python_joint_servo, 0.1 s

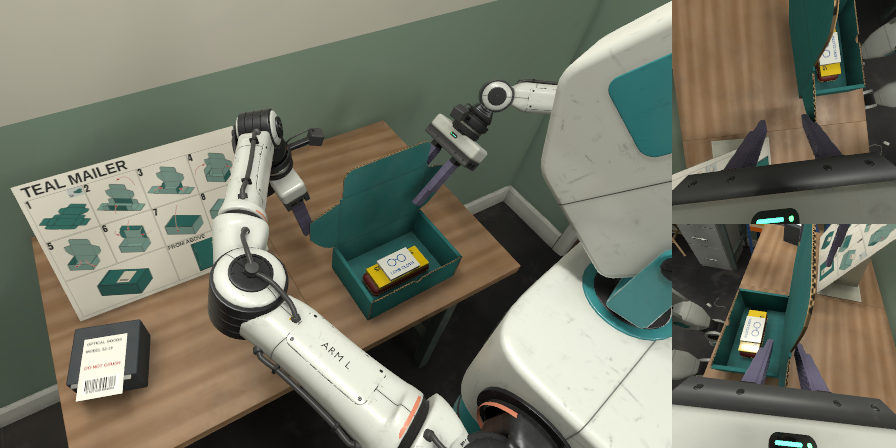R joints 92 60 -98 98 122 -57 -54, 494 -171 160, 9 63 -77, 99 -15 -1, 40. L joints 98 17 -101 57 114 -80 -61, 584 72 168, -4 -25 -97, -99 15 0, 65. Torso joints 365. Base. Camera 93 413 890, 46 -42 -78, -63 -77 4
right.servo_j([1.605, 1.048, -1.709, 1.710, 2.122, -1.000, -0.945])
right.gripper.move(0.040)
left.servo_j([1.714, 0.290, -1.761, 0.993, 1.991, -1.396, -1.063])
left.gripper.move(0.065)
torso.move(0.365)
base.move(0.000, 0.000, 0.000)

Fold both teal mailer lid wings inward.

right.servo_j([1.606, 1.038, -1.716, 1.720, 2.121, -0.973, -0.937])
left.servo_j([1.715, 0.292, -1.761, 0.998, 1.990, -1.393, -1.061])
